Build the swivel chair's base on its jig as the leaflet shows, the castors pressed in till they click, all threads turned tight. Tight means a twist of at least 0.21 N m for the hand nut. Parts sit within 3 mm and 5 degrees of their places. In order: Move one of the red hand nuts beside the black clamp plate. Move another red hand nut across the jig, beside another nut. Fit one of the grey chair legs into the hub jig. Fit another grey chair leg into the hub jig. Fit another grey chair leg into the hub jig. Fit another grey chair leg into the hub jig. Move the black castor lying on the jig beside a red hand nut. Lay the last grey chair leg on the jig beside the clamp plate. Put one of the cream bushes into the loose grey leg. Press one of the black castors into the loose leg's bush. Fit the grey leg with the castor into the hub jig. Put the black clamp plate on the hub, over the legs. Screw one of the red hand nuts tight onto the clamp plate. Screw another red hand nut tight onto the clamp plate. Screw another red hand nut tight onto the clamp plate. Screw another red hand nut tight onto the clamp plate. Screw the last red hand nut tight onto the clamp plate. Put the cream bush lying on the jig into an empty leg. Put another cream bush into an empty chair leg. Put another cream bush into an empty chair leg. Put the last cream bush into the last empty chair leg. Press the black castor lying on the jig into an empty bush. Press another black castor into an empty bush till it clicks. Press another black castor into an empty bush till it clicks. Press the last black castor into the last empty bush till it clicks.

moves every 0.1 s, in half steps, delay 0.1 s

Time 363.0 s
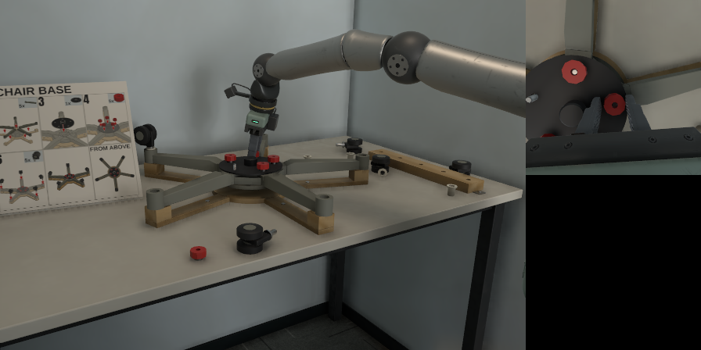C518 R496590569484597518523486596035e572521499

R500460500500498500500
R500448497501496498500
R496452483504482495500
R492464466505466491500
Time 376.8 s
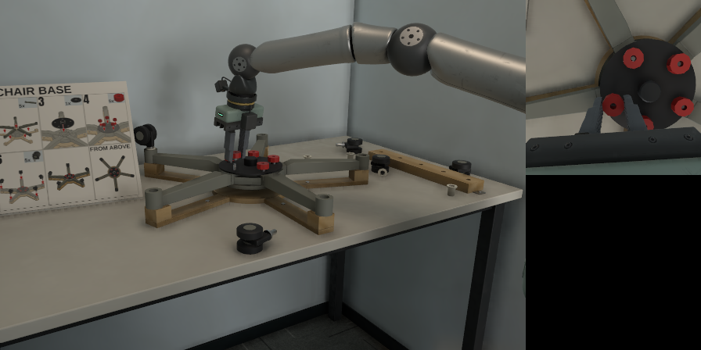C518 R485586544488598513574500568029e575518501

R500504500500500500500
hold
hold
R498500499
R498502499
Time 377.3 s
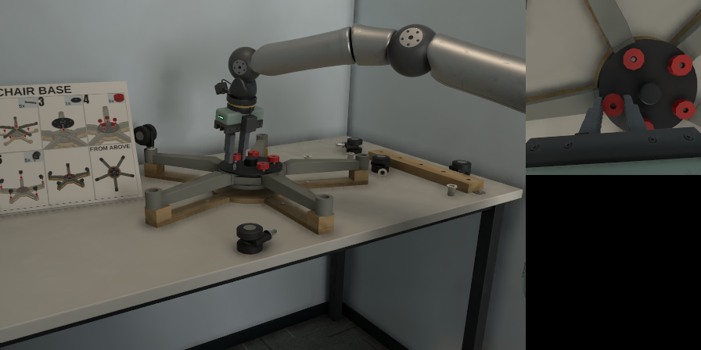C518 R485586544488598513574500568029e575518501

R500508500
R500510500
R500512500
R500512500
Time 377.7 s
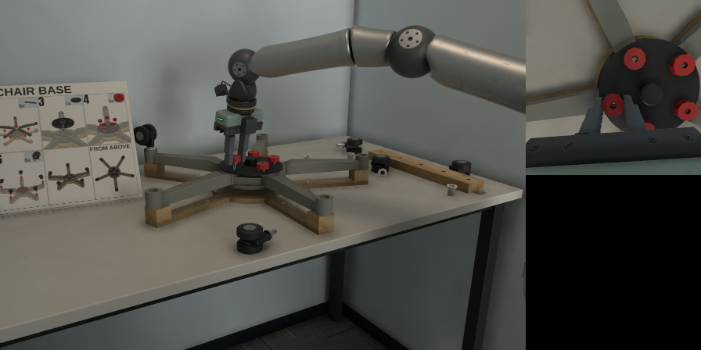C518 R485587544488598513574500568029e574519501

R500512500
R500510500
hold
hold
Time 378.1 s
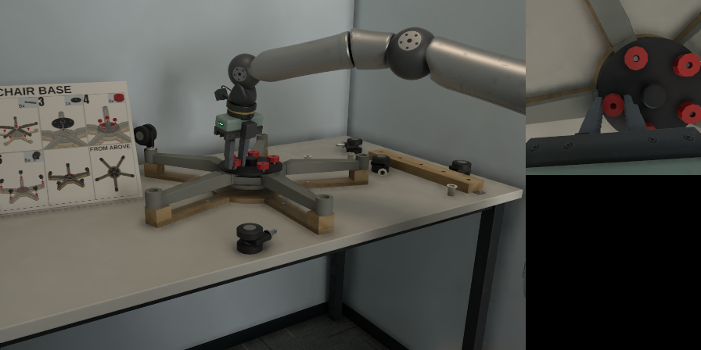C518 R485590544488598513574500568029e574520501

R498502499495546506500
R498502499489590512500
R498502499487604515500
R498502499485606517500
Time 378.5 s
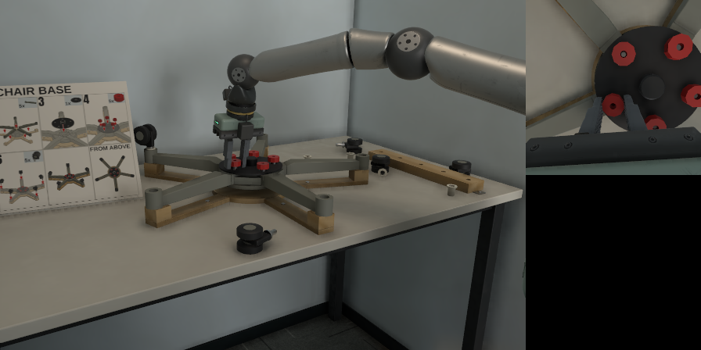C518 R485590544489598514595506529030e573519500

R500500500485606517500
R500500500487606515500e504496498
R503498500488608516500
R503498500488606516500
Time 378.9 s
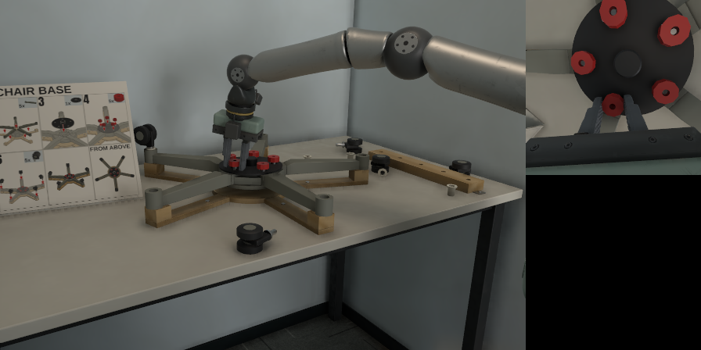C518 R485590544489599513585516450030e573519499

R503498500488606514500
R504498498487606512500
R504498498487606512500
R504500498487606512500
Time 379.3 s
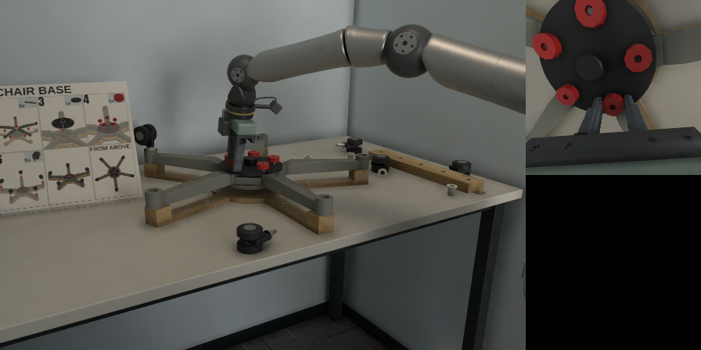C518 R484590544488598513519515403030e571518497

R505500497487606512500
R504500495487606512500
R504500495487606512500
R504502495487606512500
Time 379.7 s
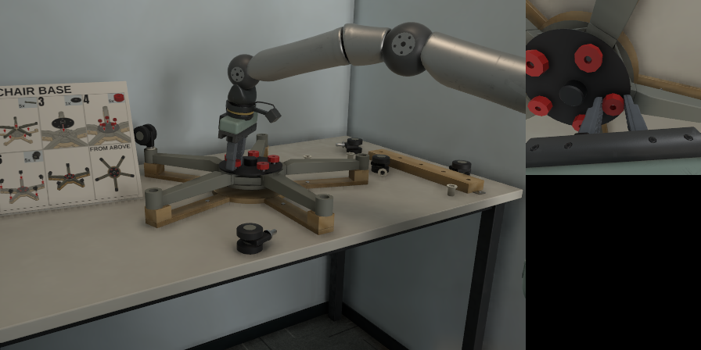C518 R485590545488598513441504419029e570517494

R501502496485606514500
R501502496487606515500
R501500496485606517500
R501500496485606517500
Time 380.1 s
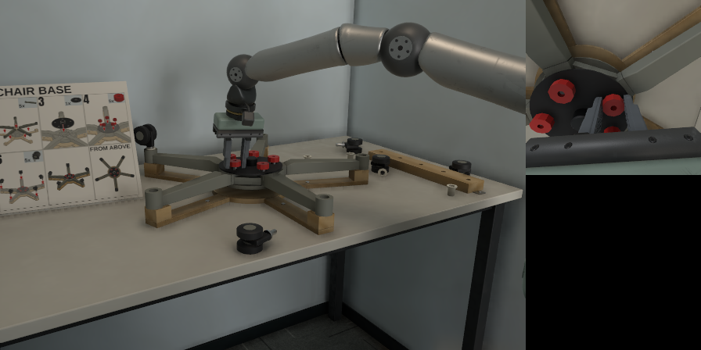C518 R485590545489598514401491488030e569517492

R501500496485606517500
R501500496487606515500e501492496
R500500497487606515500
R500500497488608516500
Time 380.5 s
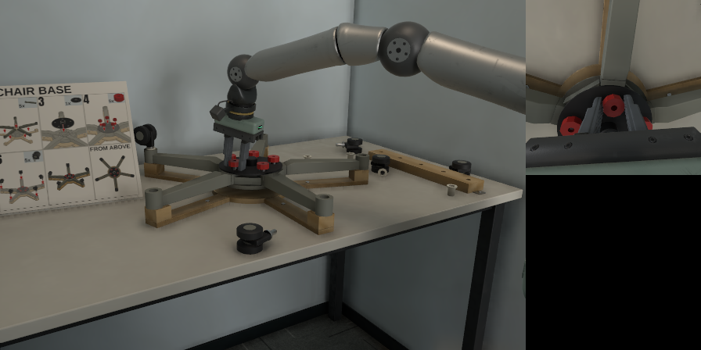C518 R485590544489599512426483565030e568517491

R501500496488606514500
R501500496488606514500
R501500496487606515500
R501500496487598512500
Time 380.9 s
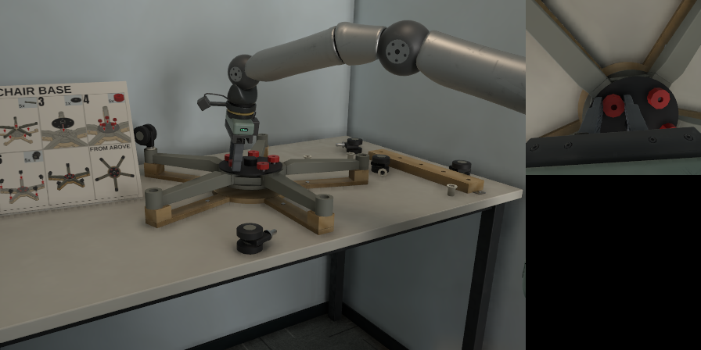C518 R485590544488598513499486599030e567516488

R500500497492560506500
R500502497497520503500
hold
R500502497500500500500
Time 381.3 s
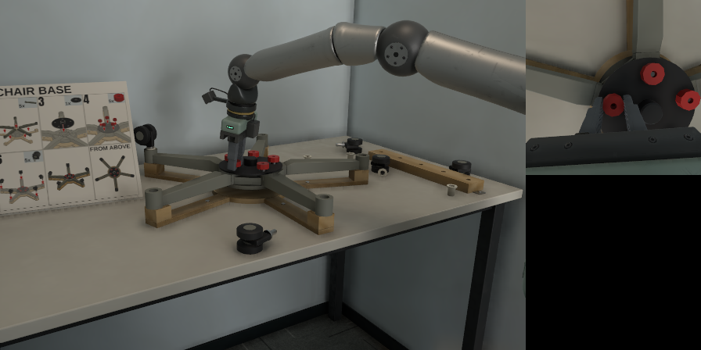C518 R485590544488598513536492593029e566516487

hold
R500502497498500499510
hold
hold
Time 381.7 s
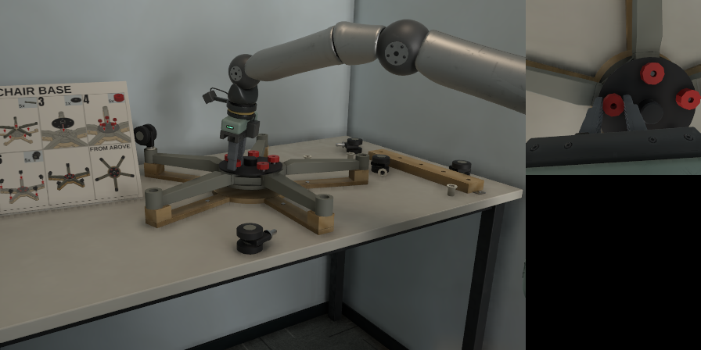C518 R485590544488599512536493593039e566516487

hold
R500500500501492498500
R500500500507454495500
R500500500511416491500
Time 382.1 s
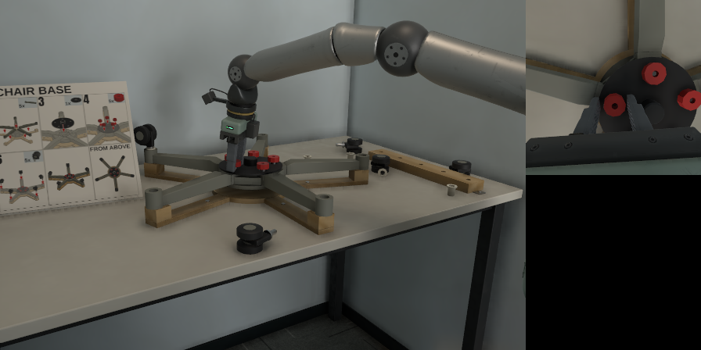C518 R485590544489599513529491595039e566516487

R500498500512400486500
R500500500512398486500
R500502500512396486500
R500500500512396486500
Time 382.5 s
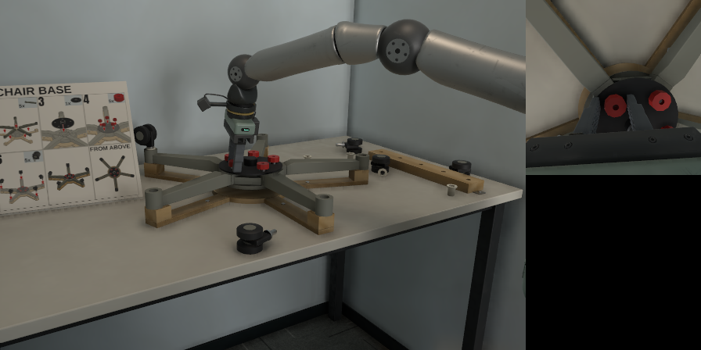C518 R485590544488598513455483587039e567516489

R500500500512398486500
R502500501512398486500
R500500500512398486500
R500500500512396486500
